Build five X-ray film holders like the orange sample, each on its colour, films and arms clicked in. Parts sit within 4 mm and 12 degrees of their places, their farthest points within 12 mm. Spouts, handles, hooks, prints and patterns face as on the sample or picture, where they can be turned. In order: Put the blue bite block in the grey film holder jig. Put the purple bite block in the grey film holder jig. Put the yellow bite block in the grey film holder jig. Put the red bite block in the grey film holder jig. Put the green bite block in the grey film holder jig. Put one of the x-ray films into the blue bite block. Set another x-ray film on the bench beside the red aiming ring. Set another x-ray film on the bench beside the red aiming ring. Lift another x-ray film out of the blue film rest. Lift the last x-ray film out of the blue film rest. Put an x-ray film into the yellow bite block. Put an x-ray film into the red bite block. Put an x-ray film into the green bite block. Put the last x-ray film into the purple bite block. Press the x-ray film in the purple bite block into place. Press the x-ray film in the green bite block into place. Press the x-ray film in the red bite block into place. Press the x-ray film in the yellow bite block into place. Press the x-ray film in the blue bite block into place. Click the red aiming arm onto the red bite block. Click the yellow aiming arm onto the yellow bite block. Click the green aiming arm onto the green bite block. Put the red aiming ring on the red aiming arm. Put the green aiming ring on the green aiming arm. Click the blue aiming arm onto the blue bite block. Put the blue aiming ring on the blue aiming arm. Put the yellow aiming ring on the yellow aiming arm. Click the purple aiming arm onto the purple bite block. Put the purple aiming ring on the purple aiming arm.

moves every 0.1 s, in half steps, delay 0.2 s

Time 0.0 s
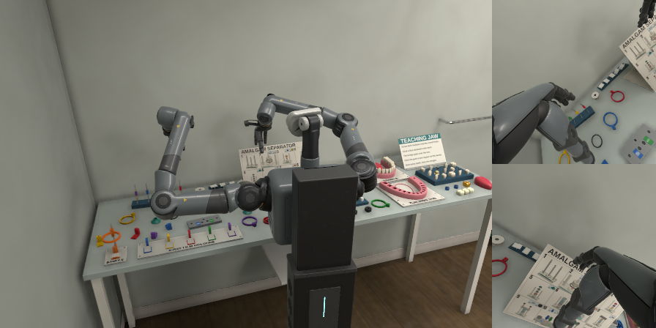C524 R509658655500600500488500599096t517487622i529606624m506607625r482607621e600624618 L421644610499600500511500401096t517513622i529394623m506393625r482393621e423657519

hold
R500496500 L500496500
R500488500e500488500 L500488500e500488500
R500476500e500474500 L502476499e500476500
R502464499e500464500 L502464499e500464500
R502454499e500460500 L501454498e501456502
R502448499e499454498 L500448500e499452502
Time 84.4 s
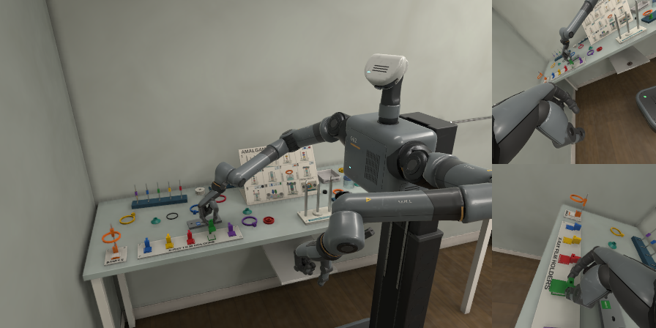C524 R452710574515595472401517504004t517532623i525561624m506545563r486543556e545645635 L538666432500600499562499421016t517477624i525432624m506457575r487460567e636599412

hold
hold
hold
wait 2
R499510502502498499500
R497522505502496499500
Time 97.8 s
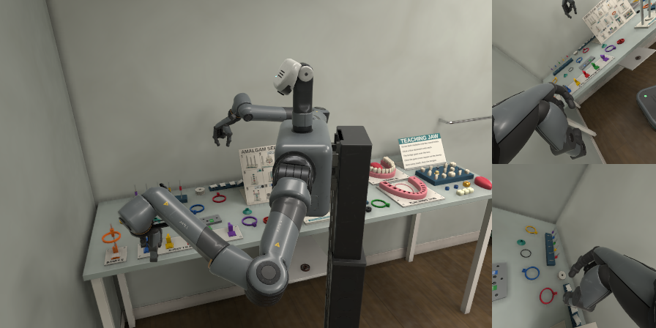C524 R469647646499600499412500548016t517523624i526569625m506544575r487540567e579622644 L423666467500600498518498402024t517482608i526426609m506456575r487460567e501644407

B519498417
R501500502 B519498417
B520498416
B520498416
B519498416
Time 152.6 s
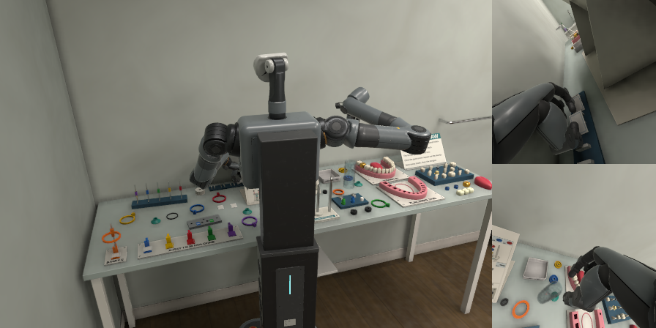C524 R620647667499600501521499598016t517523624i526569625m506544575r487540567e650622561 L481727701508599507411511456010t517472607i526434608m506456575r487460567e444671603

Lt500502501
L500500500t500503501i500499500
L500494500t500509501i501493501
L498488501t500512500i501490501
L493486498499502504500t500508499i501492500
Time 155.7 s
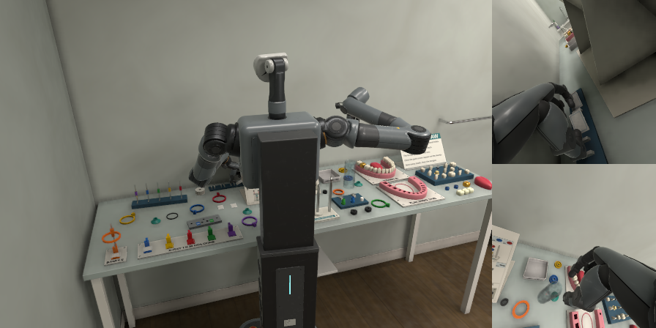C524 R620647667499600501521499598016t517523624i526569625m506544575r487540567e650622561 L478727700503600505409505460027t517483607i527424609m506456575r487460567e443670604

L493500496499498504500t500495500i499504499
L493500498t501489498i499510497m500500498r500500498
L496500499t500501500i500501500m500500501r500500501
L496500499t501495499i500506499m500500499r500500499
L494500500t499506502i500494503m500500502r500500502
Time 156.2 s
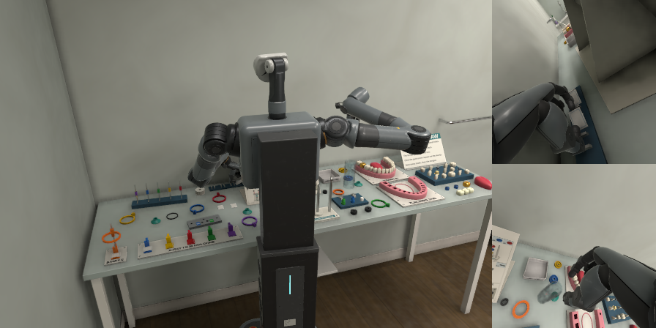C524 R620647667499600501521499598016t517523624i526569625m506544575r487540567e650622561 L476727699500600504409501458013t518474606i526433606m506456573r487460565e442670604

L493500498r500500501
L495500497
L498500499499498502500t500502500i500498500
L498502501499498504500
L500502500499500504500
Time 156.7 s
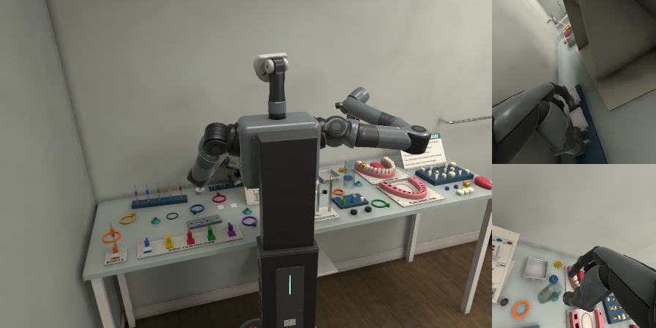C524 R620647667499600501521499598016t517523624i526569625m506544575r487540567e650622561 L475727699499600504409501458020t517479608i526428609m506456575r487460567e441670603

L502502499497500505500
hold
hold
hold
Lt500501500
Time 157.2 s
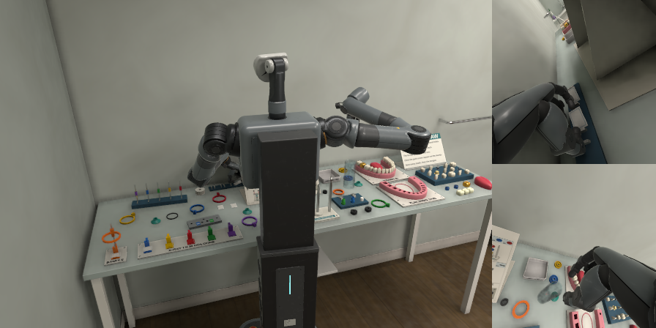C524 R620647667499600501521499598016t517523624i526569625m506544575r487540567e650622561 L475727699496600502409497458021t517480607i526428609m506456575r487460567e442669604

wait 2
L500498500501500502500
L500498500501500504500
L500498500
L500498500499500502500
hold
L500502500
hold
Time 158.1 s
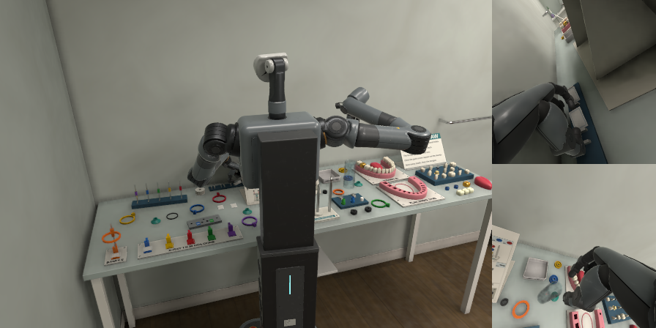C524 R620647667499600501521499598016t517523624i526569625m506544575r487540567e650622561 L475727699494600502410495458021t517480607i526428609m506456575r487460567e442669604

L500502500
L500504500
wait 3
Li500499501
hold
hold
L498498499
L496490499i500499501
L493482498499494498500
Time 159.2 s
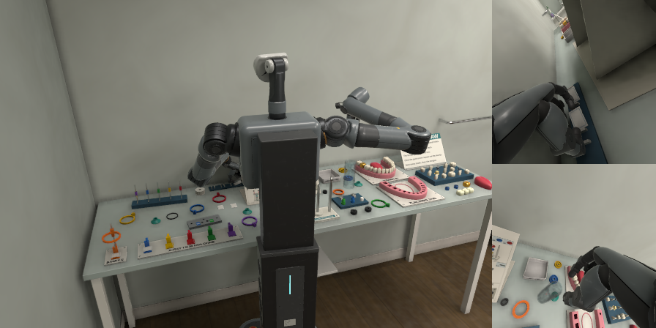C524 R620647666499600501521499598016t517523624i526569625m506544575r487540567e650622561 L475727699494600502410495458021t517480607i526428609m506456575r487460567e442669604

L488478495497488497500
L481478493495478495500
L478480494494466493500t500499500
L475488492491456490500
L475492492489448489500
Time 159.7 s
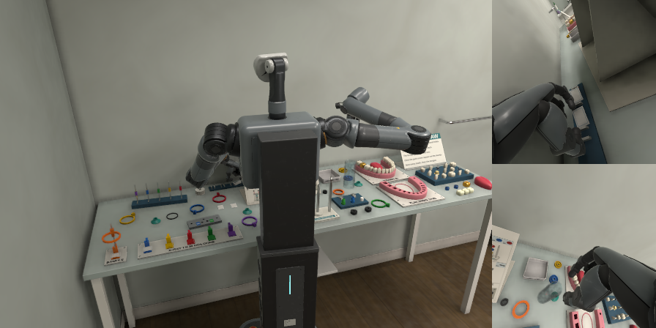C524 R620647667499600501521500598016t517523624i526569625m506544575r487540567e650622561 L472723698496600500414496449022t517480607i526427610m506456575r487460567e440670601

L475494490488444487500
L475494490488442487500
L476496490490442486500
L478498489492444486500
L481500491494444485500
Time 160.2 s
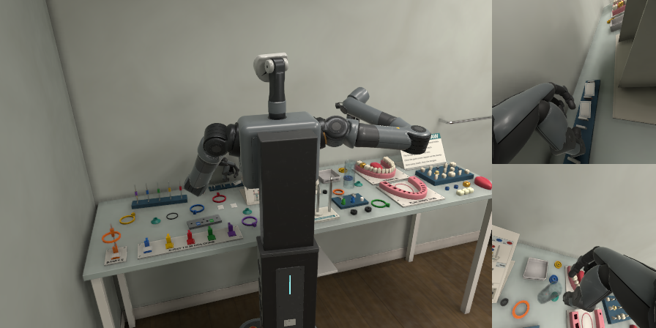C524 R620647667499600501521500598016t517523624i526569625m506544575r487540567e650622561 L466720695509599491447497415021t517479607i526427610m506456575r487460567e439675592

L483500492498444484500
L487502491499444482500
L489504489499444482500
L489504491500444484500
L490502492500448485500e530516467
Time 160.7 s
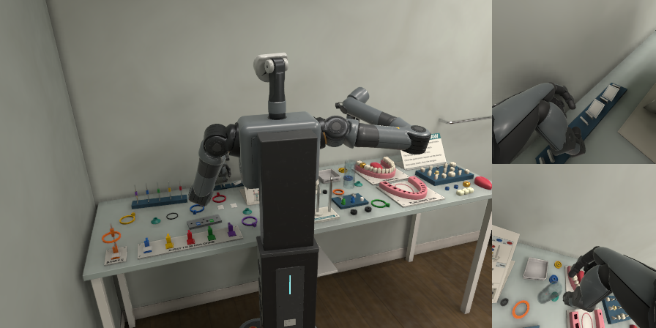C524 R620647667499600501521500598016t517523624i526569625m506544575r487540567e650622561 L462720693528596497497498400021t517479607i526427610m506456575r487460567e445682581

L494502493501462489500e514508475
L496502495500476494500e502502485
L497502497499484496500e495500491
L498500499499490496500
L500500500501494498500e495500497
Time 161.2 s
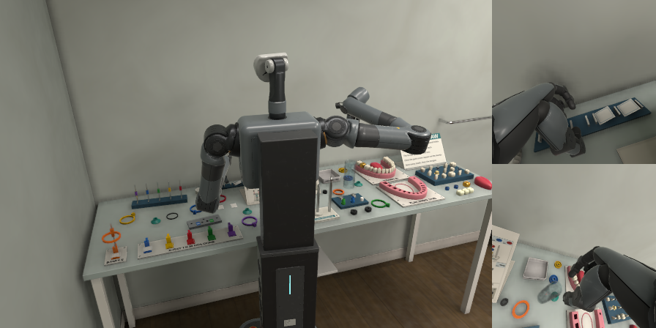C524 R620647667499600501521499598016t517523624i526569625m506544575r487540567e650622561 L460720691538592512537497407021t517479607i526427610m506456575r487460567e452685573

L500500500
L499500498500498500500
hold
L500500500
hold
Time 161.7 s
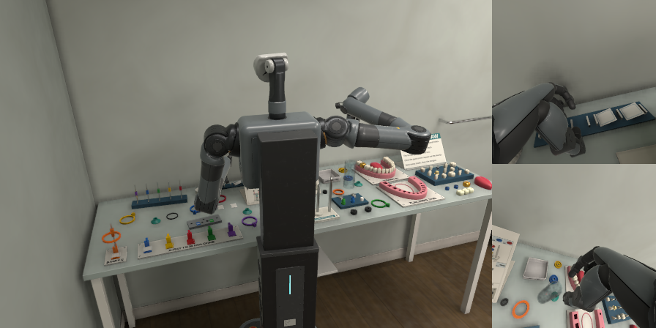C524 R620647667499600501521500598016t517523624i526569625m506544575r487540567e650622561 L460720691539591514542496409021t517479607i526427610m506456575r487460567e451685572

hold
Le479494499
Le442482501
Le418470504
L500500500e413462507
Le416456512
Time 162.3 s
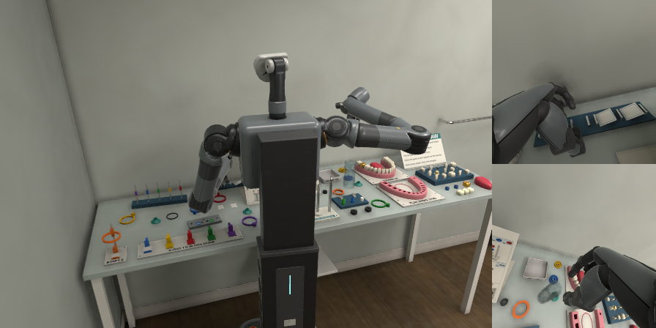C524 R620647667499600501521500598016t517523624i526569625m506544575r487540567e650622561 L460720691539591514542496409021t517479607i526427610m506456575r487460567e446683572

Le422450517
L502500499e427446522
Le435442526
Le443440528
Le450438530
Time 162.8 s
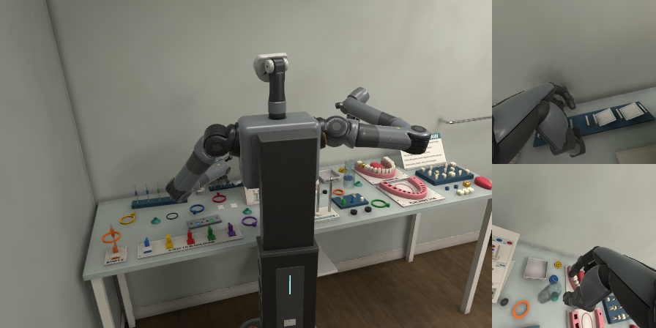C524 R620647667499600501521500598016t517523624i526569625m506544575r487540567e650622561 L460720691539591514542496409021t517479607i526427610m506456575r487460567e424671576

L502500499e457438532
L502500499500502500500e464438535
Le472440535
Le479448531
hold
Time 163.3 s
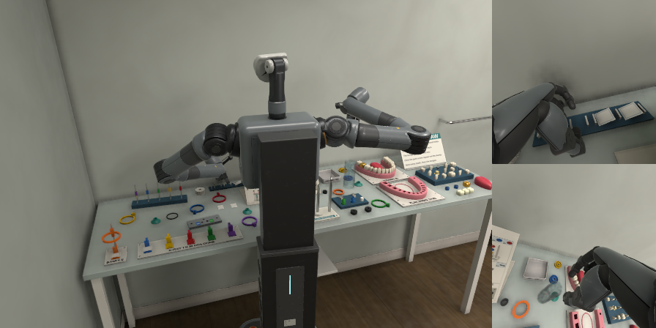C524 R620647667499600501521499598016t517523624i526569625m506544575r487540567e650622561 L460720691539591514542496409021t517479607i526427610m506456575r487460567e411655584

hold
hold
hold
L509504504
L519506509
L528508513
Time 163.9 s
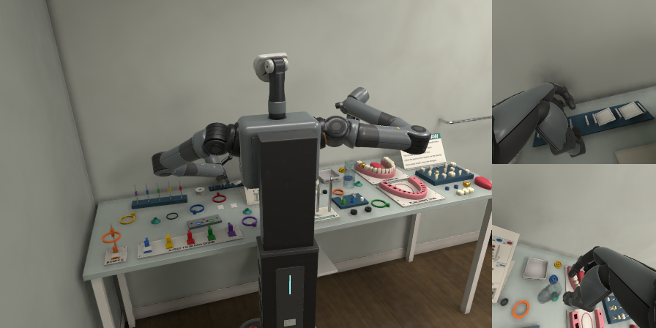C524 R620647667499600501521499598016t517523624i526569625m506544575r487540567e650622561 L460720691539591514542496409021t517479607i526427610m506456575r487460567e408648588

L531510514
L533512514499500498500
L533510514
L526508512e515508519
L519506507500502500500
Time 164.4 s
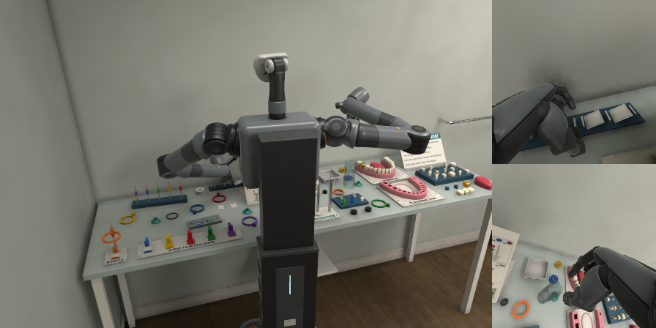C524 R620647667499600501521499598016t517523624i526569625m506544575r487540567e650622561 L467723694540591514542495409021t517479607i526427610m506456575r487460567e413652592

L512504505
L507502502
hold
hold
hold
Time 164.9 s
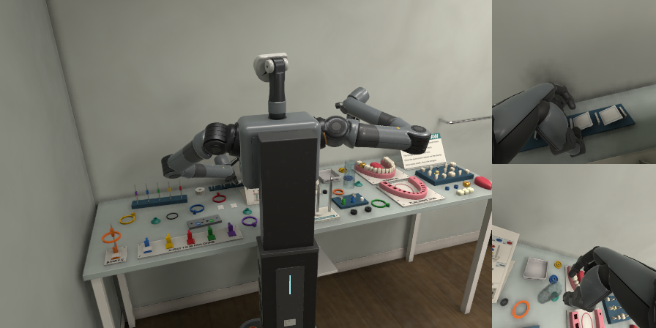C524 R620647667499600501521500598016t517523624i526569625m506544575r487540567e650622561 L472725696540591513541495409021t517479607i526427610m506456575r487460567e416654595

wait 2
L504508501
L509514502
L511516501
L509516502
L509514502
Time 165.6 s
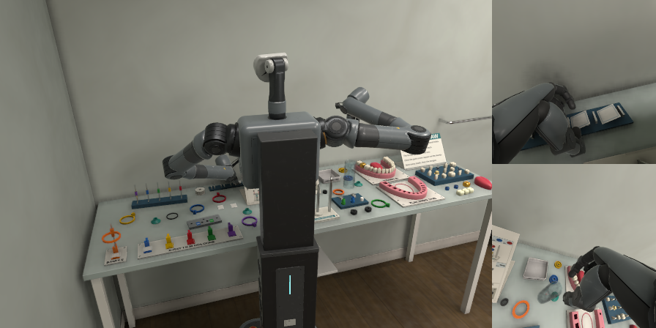C524 R620647667499600501521499598016t517523624i526569625m506544575r487540567e650622561 L474726697540591513541495409021t517479607i526427610m506456575r487460567e417655596

L504510501
hold
L502502499
hold
hold
hold
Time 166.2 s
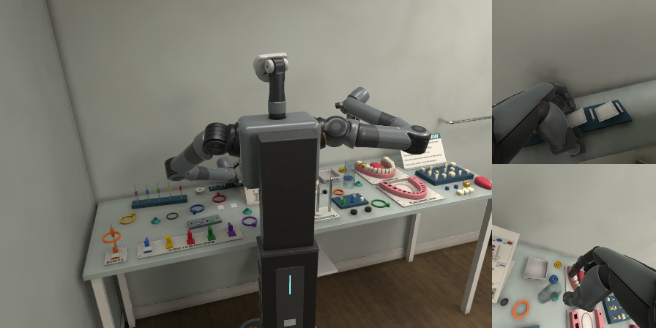C524 R620647667499600501521499598016t517523624i526569625m506544575r487540567e650622561 L475729697540591513541495409021t517479607i526427610m506456575r487460567e419657596

Lt500496500i499506499
L502502501
Lt500496500
Li500505500
Lt500498500i500505500
Lt500498500
Lt500501500i500500499
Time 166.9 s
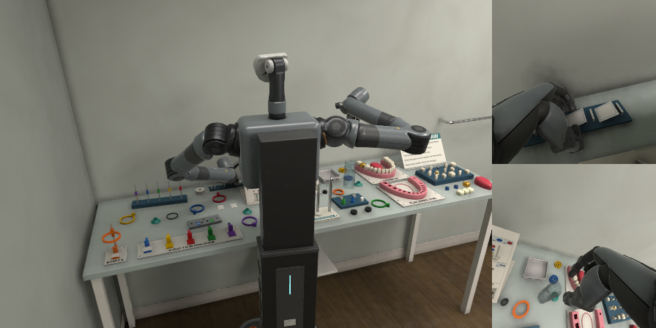C524 R620647666499600501521499598016t517523624i526569625m506544575r487540567e650622561 L475729697540591513541495409013t517475608i526435609m506456575r487460567e419657596

Lt501498499i500502499m500500498r500500498
Lm500500497r500500497
Lt501496499i500504499
L500502500t500497499m500500497r500500497
Li500505498m500500497r500500497
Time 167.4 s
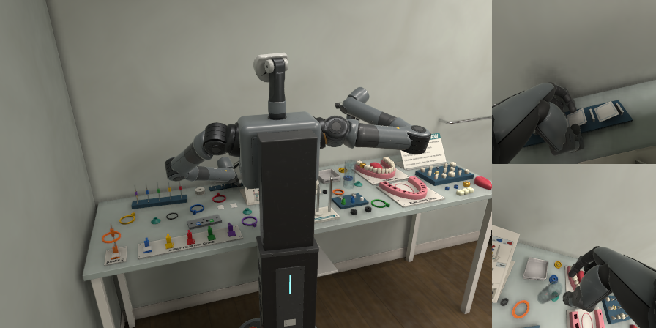C524 R620647667499600501521499598016t517523624i526569625m506544575r487540567e650622561 L475729697540591513541495409012t518474608i526435609m506456573r487460565e419657596

Lm500500497
Lm500500497r500500497
hold
Lm500500497r500499497
hold
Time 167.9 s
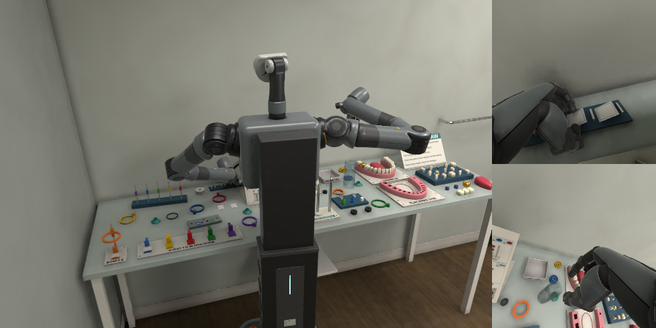C524 R620647667499600501521499598016t517523624i526569625m506544575r487540567e650622561 L475729697540591513541495409011t518474608i526436609m506456568r487459561e419657596

hold
L500498500
L500494500
L496488499m500499499r500499500
L491484496t500499499i500503499m500500501r500500501
L480482489
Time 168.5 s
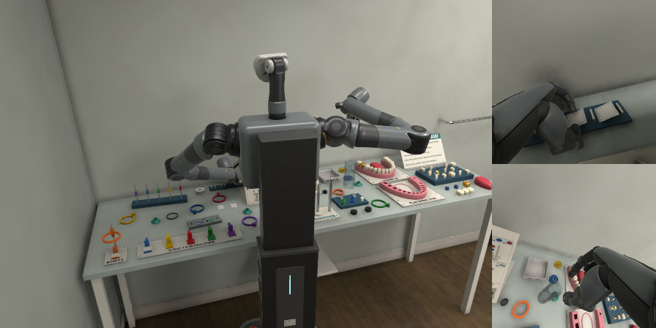C524 R620647667499600501521500598016t517523624i526569625m506544575r487540567e650622561 L475728697540591513541495409011t517474608i526436609m506456566r487459558e419657596

L469480484m500500502r500501502
L457478479m500500502
L448480475e464466473
L443486474499500504500e466464476
L442492478497500511500
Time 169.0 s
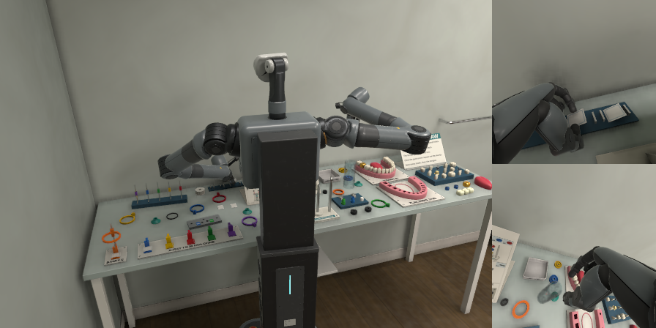C524 R620647667499600501521500598016t517523624i526569625m506544575r487540567e650622561 L467723693540591513541495409011t517474608i526435609m506456568r487459560e413653592

L441500483495500518500
L441504487492502523500
L444506491490502525500
L448508493492502525500
L461508494493502521500
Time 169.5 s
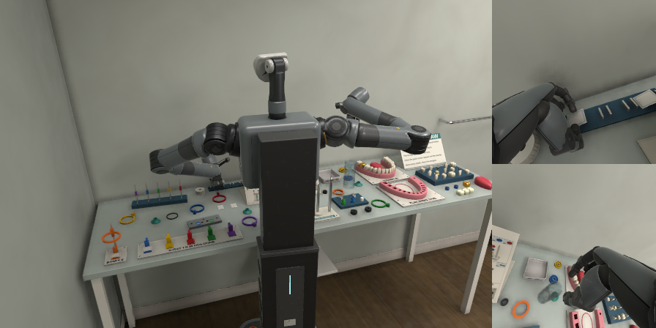C524 R620647667499600501521499598016t517523624i526569625m506544575r487540567e650622561 L450722688526596509541497409011t517474608i526435609m506456568r487459560e406645587

L472504497496500516500
L483502498498500509500
L489502499498500507500
L494502500
L498502499
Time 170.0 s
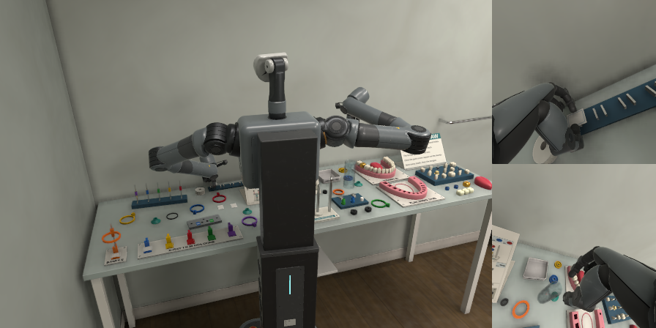C524 R620647667499600501521499598016t517523624i526569625m506544575r487540567e650622561 L441724686512599505540499409011t517474608i526435609m506456568r487459560e405642588

hold
hold
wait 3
L499504502
L499510504499500502500e503498510
L499512504499498502500
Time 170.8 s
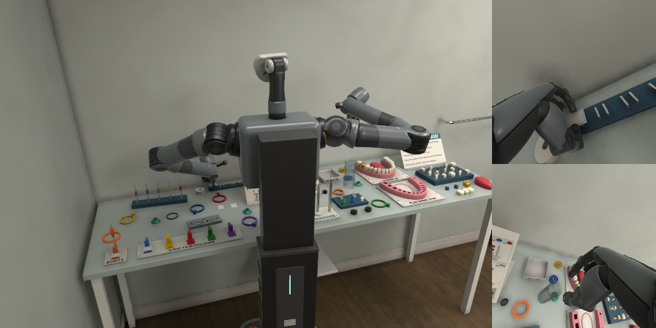C524 R620647667499600501521499598016t517523624i526569625m506544575r487540567e650622561 L441724686511599504541499409011t517474608i526435609m506456568r487459560e405642588

L499510504
L498510501
L499508498
hold
hold
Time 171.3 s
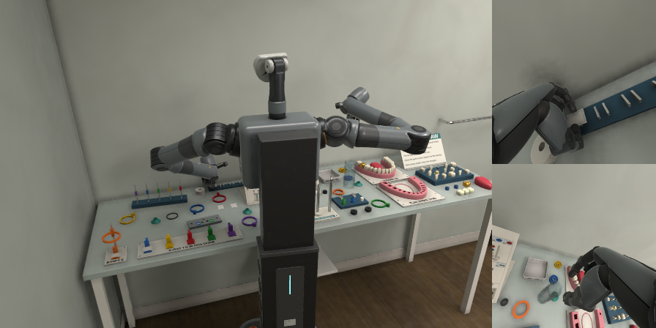C524 R620647667499600501521500598016t517523624i526569625m506544575r487540567e650622561 L440727687509599504542499409011t517474608i526435609m506456568r487459560e406643590

hold
hold
Li500505498
Lm500500499
Lt500498500r500499499
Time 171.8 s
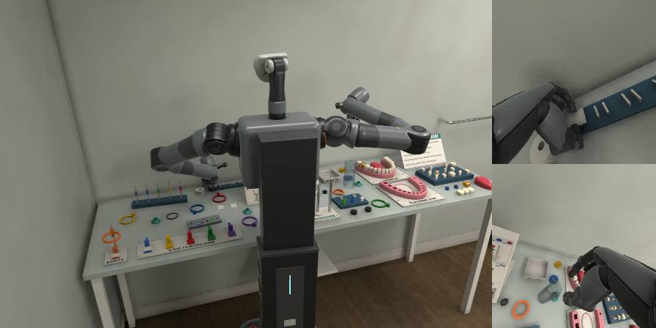C524 R620647667499600501521499598016t517523624i526569625m506544575r487540567e650622561 L440727687510599504542499409011t517474607i526435609m506456568r487459560e406643590

Lm500500498r500499498
Li500504498
Lt500499500i500501500m500500501r500501500
Lt500501500i500499500r500501502
Lt500502500i500498500m500500501
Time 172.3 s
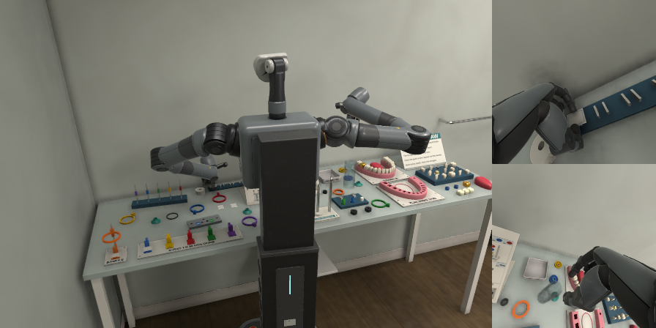C524 R620647667499600501521499598016t517523624i526569625m506544575r487540567e650622561 L440727687510599504542499409011t517474608i526436609m506456567r487458559e406643590

Lt500503500i500497500r500500501
Lt500503500i500497500
L501500502t500505500i500494500m500500501r500500501
Lt500503500m500500504r500501503
Lm500500505r500501504
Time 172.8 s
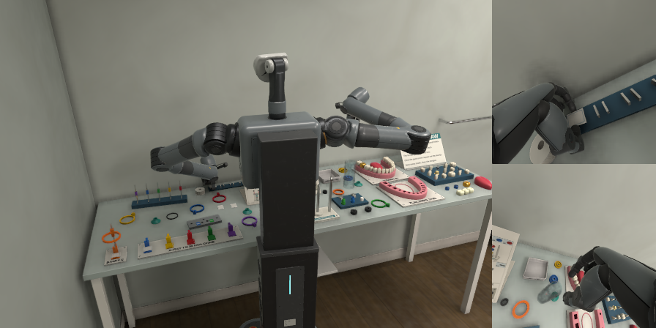C524 R620647667499600501521500598016t517523624i526569625m506544575r487540567e650622561 L440727687510599504541499409015t517476608i526433609m506456568r487459561e406643590

Lm500500505r500501504
Lr500500503
Lm500500502
hold
Lm500500501r500500501
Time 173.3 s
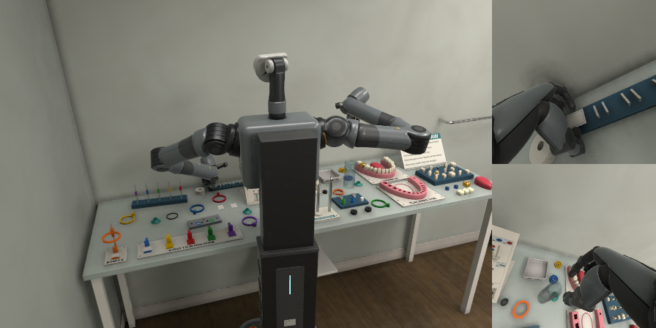C524 R620647667499600501521499598016t517523624i526569625m506544575r487540567e650622561 L440727687510599504541499409021t517479608i526428609m506456574r487460566e407643590

hold
L500494500
L499488498
L501482498
L501478496
L501478496
L501480498
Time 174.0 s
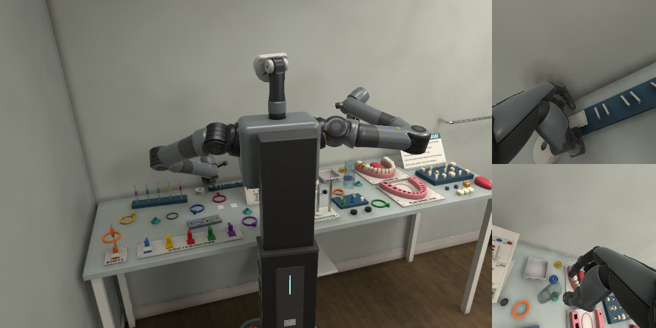C524 R620647667499600501521500598016t517523624i526569625m506544575r487540567e650622561 L441724687510599504542499409021t517479608i526428609m506456575r487460567e406642590

L501486498
L499492498
hold
L500500500
hold
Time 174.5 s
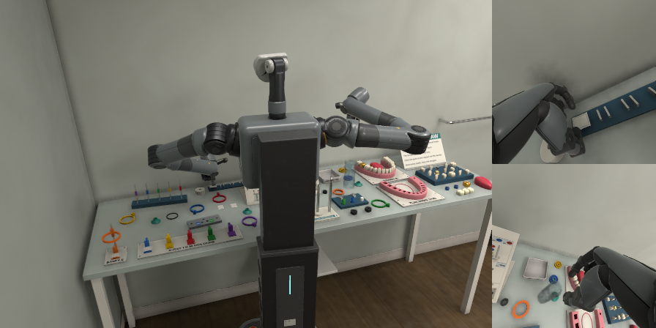C524 R620647667499600501521500598016t517523624i526569625m506544575r487540567e650622561 L441720686509599504542499409021t517479608i526428609m506456575r487460567e404640589

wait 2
L516502506505504488500
L534506511508506477500
L549508513512508468500
L559508517514510461500
L564510520515510463500
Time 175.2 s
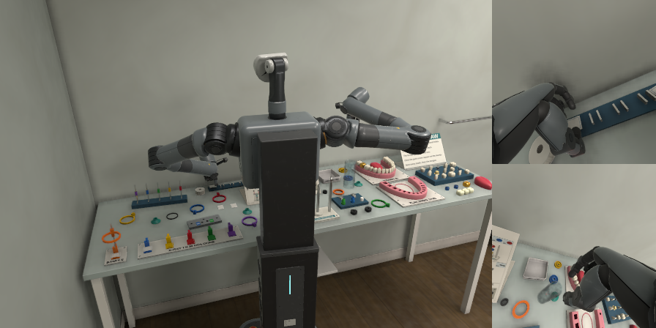C524 R620647667499600501521499598016t517523624i526569625m506544575r487540567e650622561 L446721688521598507539499408021t517479608i526428609m506456575r487460567e405641588

L564510520512508468500
L559510519508506477500e522532511
L555508518505502486500e523528515
L552504517e525526516
L545504513502500499500e523522516
